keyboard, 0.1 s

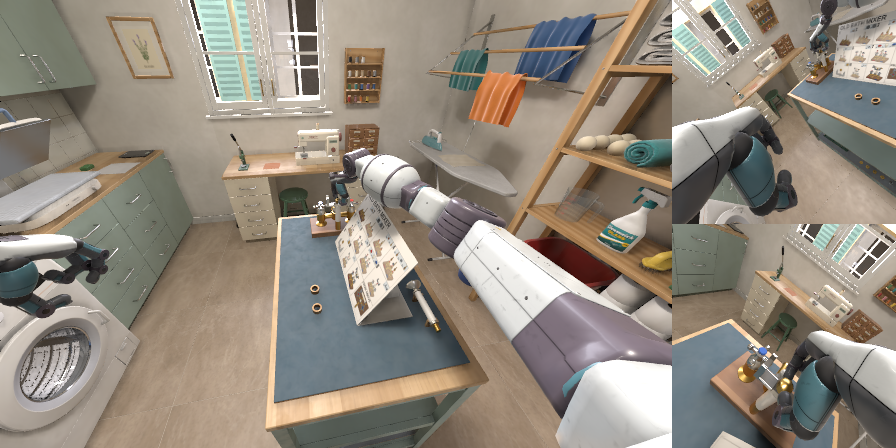R 14 518 876, 0 100 -1, -37 1 93, 9, tips 24 36 132, 27 77 134, 9 54 88. L -496 363 273, 0 100 -1, -12 -1 -99, 17, tips 24 -32 133, 25 -85 135, 8 -54 93. Base. Camera 707, 0 59 81, 100 0 0

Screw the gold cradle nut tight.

R> d1 s1 e9 x9 middle 0 0 -1
